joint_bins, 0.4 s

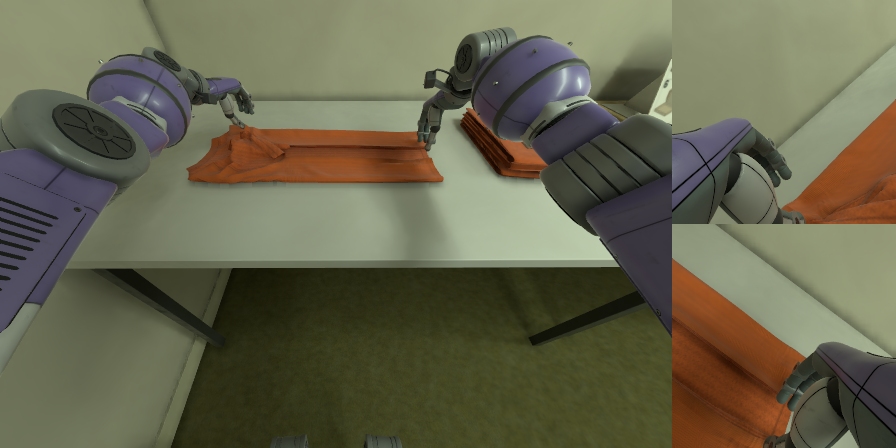R joints 116 22 -57 40 -125 71 -167, 757 -238 863, -9 0 -100, 100 0 -9, 35, tips 15 21 124, 21 72 125, 4 72 125, -13 72 122. L joints 118 10 32 12 12 -48 -52, 835 251 894, 37 -14 -92, -87 31 -39, 35, tips 15 -21 125, 21 -72 125, 4 -72 125, -12 -72 122. Torso joints 286. Base. Head 0 49. Camera 201 0 1164, 66 0 -75, 0 -100 0

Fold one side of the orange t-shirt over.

132 142 129 160 123 129 143 94 128 128 128 128 128 128 128 128 128 128 128 128 128 124 118 152 128 108 141 95 128 128 128 128 128 128 128 128 128 128 128 128 128 128 128 128 128 128
